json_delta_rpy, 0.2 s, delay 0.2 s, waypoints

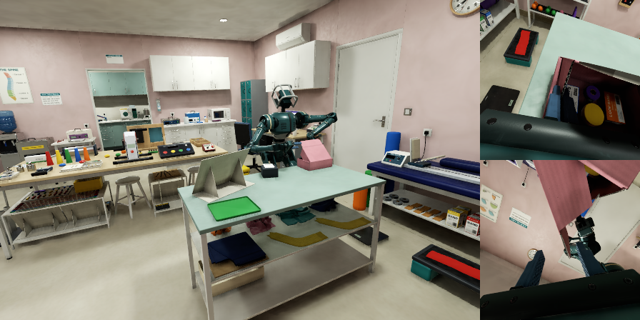R 466 -146 201, 10 99 -1, -75 7 -65, 56. L 482 105 110, 81 -3 -59, 0 -100 4, 2. Base. Camera 2034 -1395 609, -88 39 -26, 42 91 -5

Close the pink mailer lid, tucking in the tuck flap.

{"right": {"position": {"x": 1.6, "y": 0.7, "z": 2.3}, "rotation": {"roll": -0.2, "pitch": -3.5, "yaw": 4.2}}, "left": {"position": {"x": 1.8, "y": 0.2, "z": -0.8}, "rotation": {"roll": 0.2, "pitch": 0.6, "yaw": 0.1}, "grip": 0.00}, "base": {"forward": 0.2, "left": -0.2, "turn_left": 0.0}}
